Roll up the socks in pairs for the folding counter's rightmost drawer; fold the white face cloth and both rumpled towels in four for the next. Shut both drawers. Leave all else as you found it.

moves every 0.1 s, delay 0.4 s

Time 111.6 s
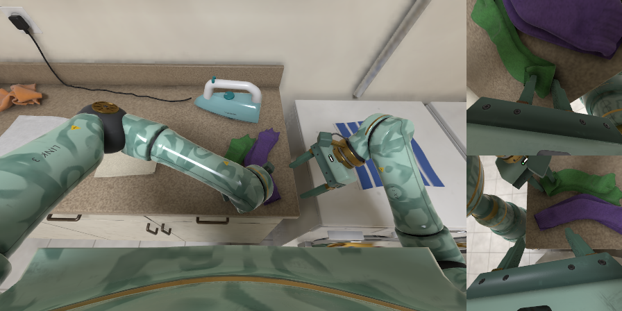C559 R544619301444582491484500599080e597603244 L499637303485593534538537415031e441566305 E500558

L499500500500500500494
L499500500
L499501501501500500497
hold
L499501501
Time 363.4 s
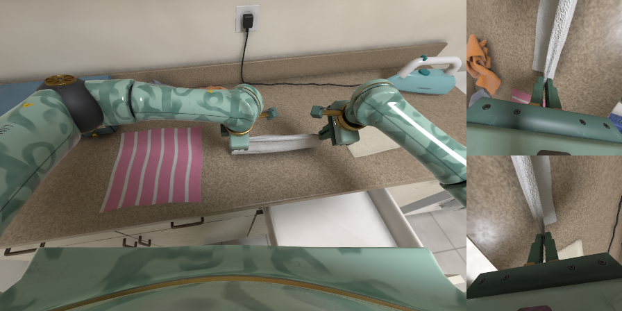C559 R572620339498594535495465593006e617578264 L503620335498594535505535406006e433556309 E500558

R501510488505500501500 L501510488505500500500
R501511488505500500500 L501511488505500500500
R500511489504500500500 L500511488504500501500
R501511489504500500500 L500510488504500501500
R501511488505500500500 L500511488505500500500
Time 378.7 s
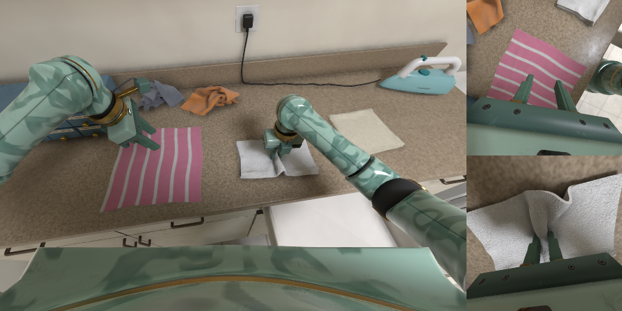C559 R537639334500600501600500507015e585593280 L447602325526595518535508407043e381573271 E500558

R500503499
R500503499499500500494
hold
R500502499500500500495
R500502499500500500495
R500502499500500500495
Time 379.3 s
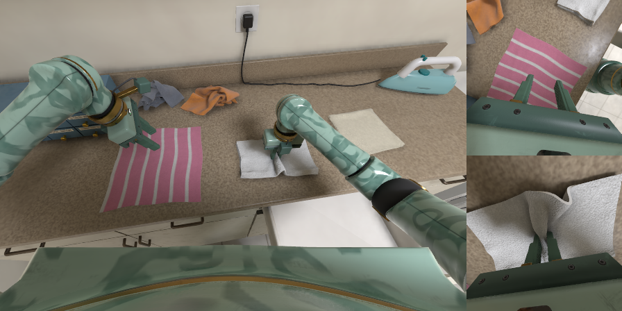C559 R538639334500600501600500507010e585593280 L447602325526595518535508407043e381573270 E500558

hold
R500503499
hold
hold
hold
hold
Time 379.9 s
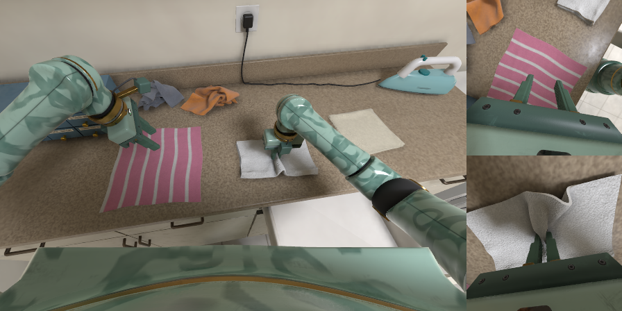C559 R538639334500600501600500507009e585593280 L447602325526595518535508407043e381573270 E500558

R500499499
R500495499
R500490500
R500485500
R500481500
R500479499
R500478500
R500479500
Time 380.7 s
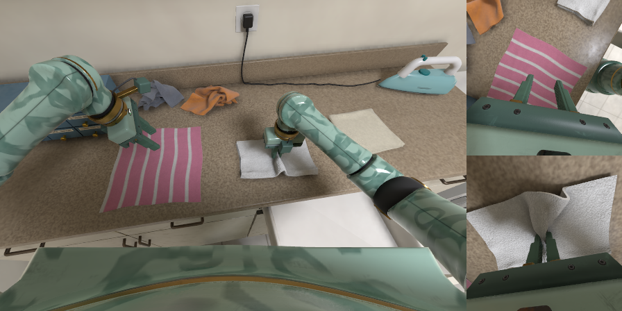C559 R538636334500600501600500507009e586592281 L447602325526595518535508407043e381573270 E500558

R500479500
R500479499
R500479499e503489508
R501479499
R501480499
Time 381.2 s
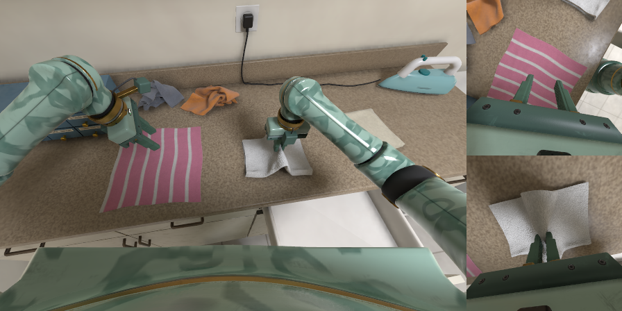C559 R537625334500600501600500507009e589586285 L447602325526595518535508407043e381573270 E500558

R501480499
R502480498
R504480497
R506480496
R507480495
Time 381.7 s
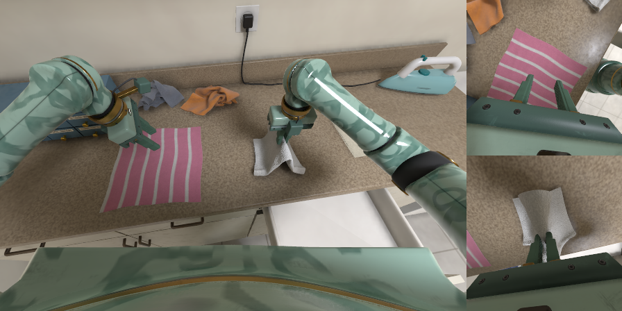C559 R538614333500600501600500507009e592579289 L447602325526595518535508407043e381573270 E500558

R506482495
R505484496e510481505
R504487497
R504490498
R502495498
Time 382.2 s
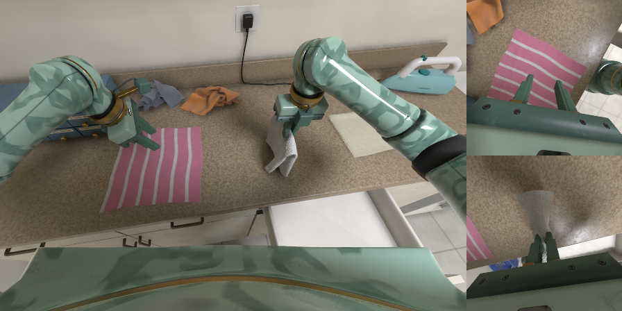C559 R540604332500600501600500507009e597570292 L447602325526595518535508407043e381573270 E500558

hold
hold
hold
hold
hold
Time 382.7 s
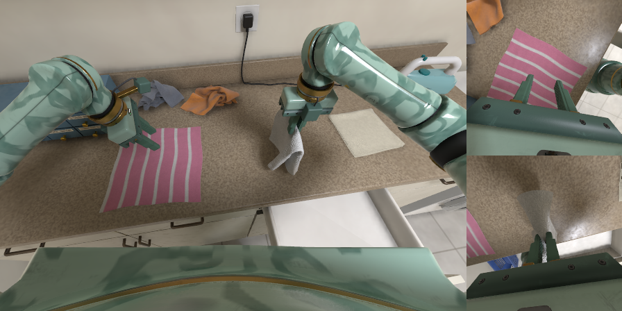C559 R542600330500600500600500507009e600566293 L447602325526595518535508407043e381573270 E500558

hold
hold
hold
hold
hold
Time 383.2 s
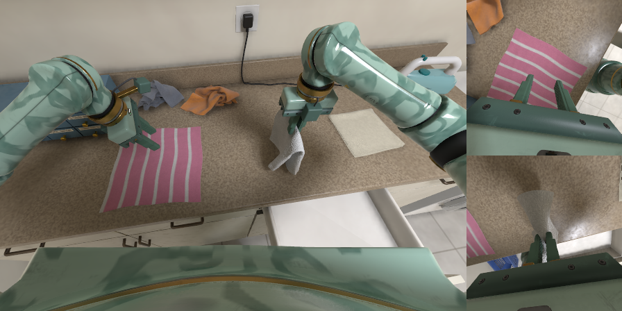C559 R542600331500600500600500507009e600566293 L447602325526595518535508407043e381573270 E500558

hold
hold
hold
hold
hold
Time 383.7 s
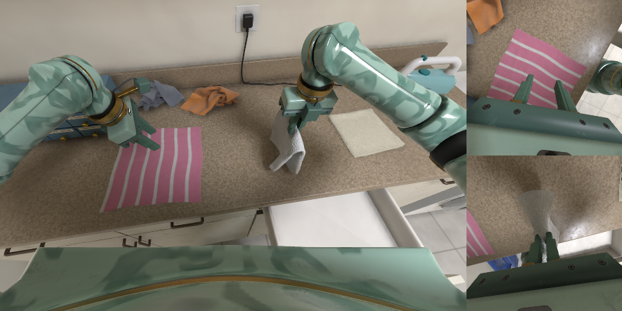C559 R542600331500600500600500507009e600566293 L447602325526595518535508407043e381573270 E500558

hold
hold
hold
hold
hold
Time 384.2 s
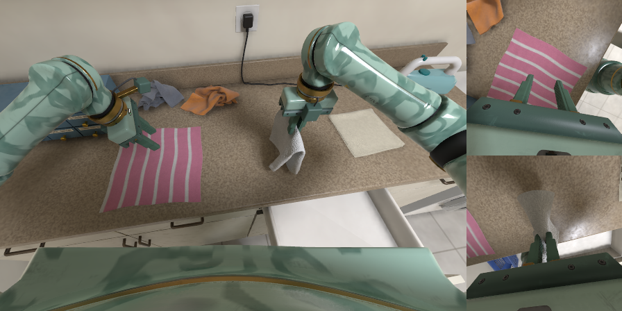C559 R542600331500600500600500507009e600566293 L447602325526595518535508407043e381573270 E500558

hold
hold
hold
hold
hold
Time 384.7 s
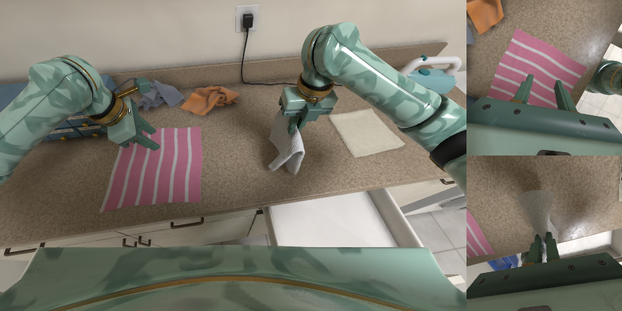C559 R542600331500600500600500507009e600566293 L447602325526595518535508407043e381573270 E500558

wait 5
R505499497
R511499494500499500500
R518499490
R523500487499499501500
R527500485
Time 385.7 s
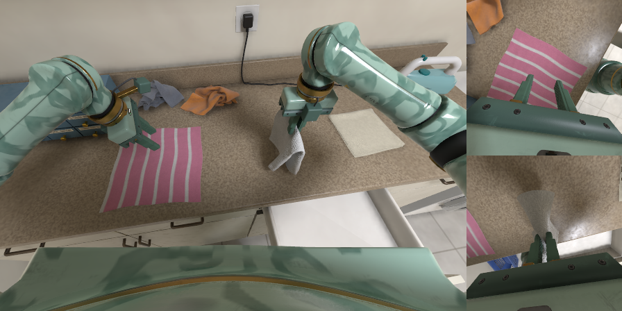C559 R542600330500600500600500507009e601566292 L447602325526595518535508407043e381573270 E500558

R529500484499499501500e525501476
R530500483e524501474
R530500483499499501500
R530500483
R530500484500499501500
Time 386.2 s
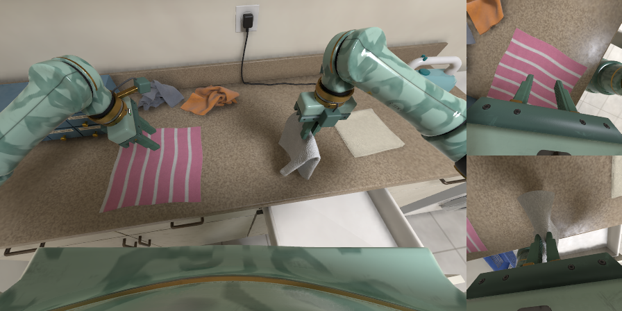C559 R553600324498600500600502508009e612565283 L447602325526595518535508407043e381573270 E500558

R530499484500499501500
R530499483499499501500e520493470
R529500482499499501500
R527501481499499502500
R525501478500499502500
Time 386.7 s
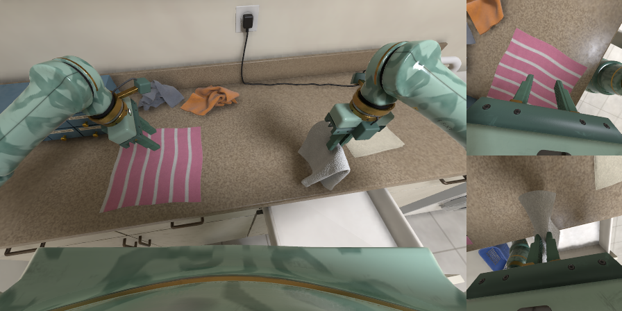C559 R568600316496600500599504510009e624563268 L447603325526595518535508407043e381573270 E500558

R522501475500499502500
R519501472499499502500
R517501470499499503500
R515501470499499503500
R515501471500499503500
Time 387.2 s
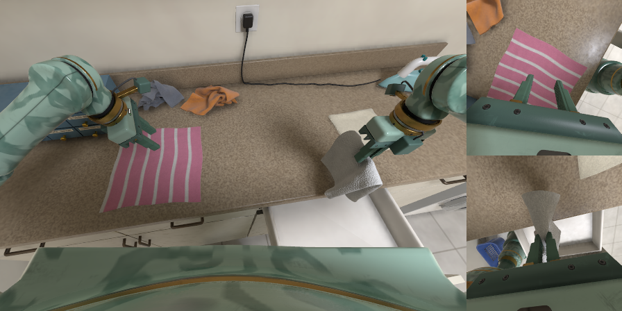C559 R582600305493600499599507511008e634555249 L447602325526595518535508407043e381573270 E500558

R515501471500499503500
R515501471500499503500
R511504473500499503500
R505509475499499503500
R497515480499500503500
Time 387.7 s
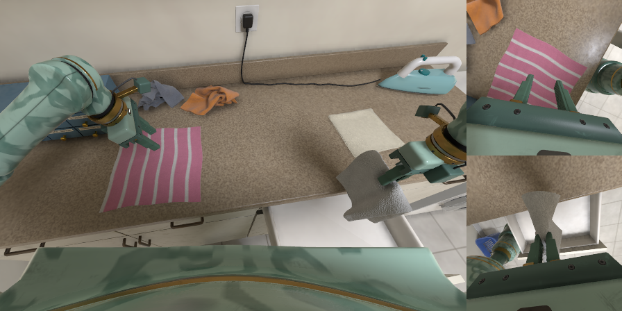C559 R591601290489599498598511513008e636519235 L447602325526595518535508407043e381573270 E500558

R489519484499500503500
R484523487499500503500
R481525488499500503500
R479525489500500503500
R478524490500500503500
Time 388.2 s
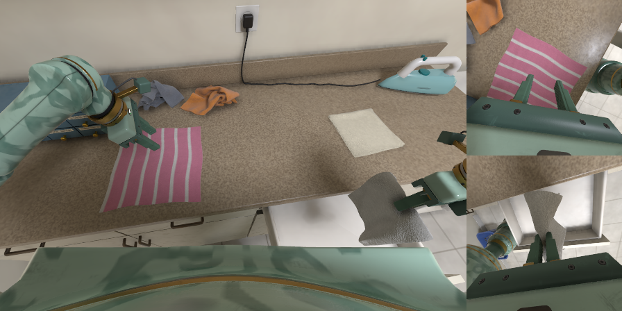C559 R593606278483599497598517514008e634511229 L447602325526595518535508407043e381573270 E500558

R477523491
R475522492500500502500
R474521494500500503500
R473520494499500503500
R473520494499500503500
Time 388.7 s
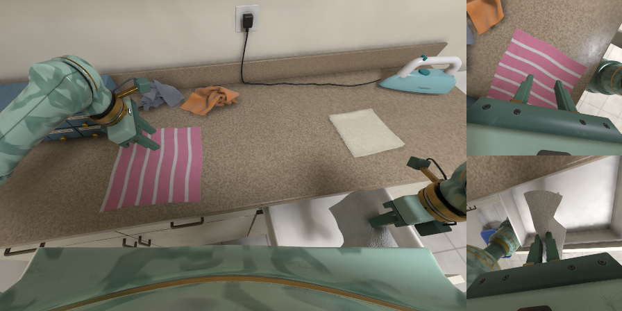C559 R583619272479598496597522514008e637525234 L447602325526595518535508407043e381573270 E500558

R473520494
R473520495500500502500
R473520495500500503500
R474519494
R477517495500500502500
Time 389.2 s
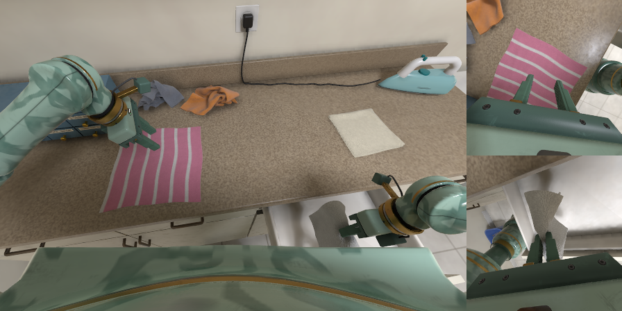C559 R569631269474597495596526514008e637546238 L447602325526595518535508407043e381573270 E500558

R482513496
R487508497500500502500
R493504499
hold
hold
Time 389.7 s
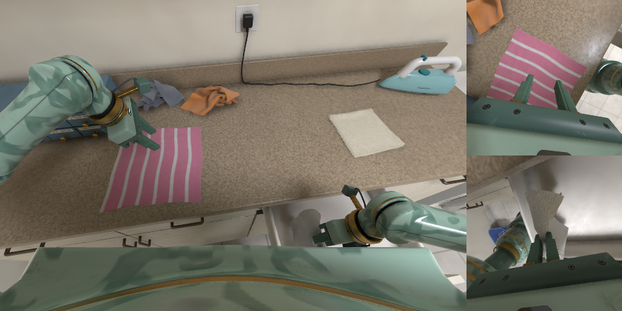C559 R556641267471596495595529514008e632564239 L447602325526595518535508407043e381573270 E500558

hold
hold
hold
hold
hold
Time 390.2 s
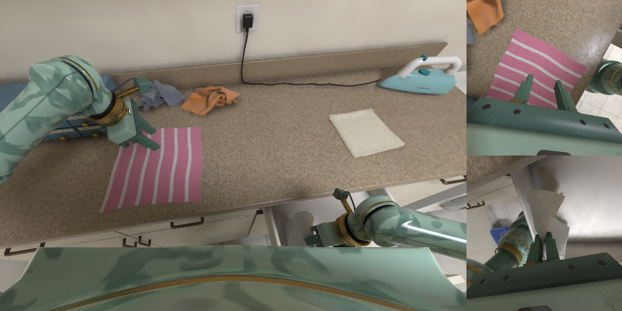C559 R554643266470595495594530514008e631566239 L447602325526595518535508407043e381573270 E500558

hold
hold
hold
hold
R499502499500500502500
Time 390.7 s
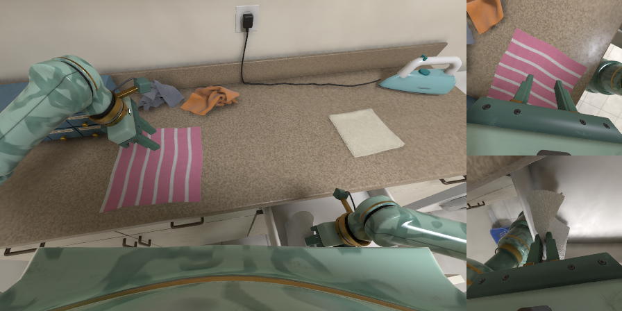C559 R554643266470595495594530514008e631566239 L447602325526595518535508407043e381573270 E500558

R498504499499500504500
R498506499499499507500
R498508500499500509500
R501508500499500509500
R504507500499500508500
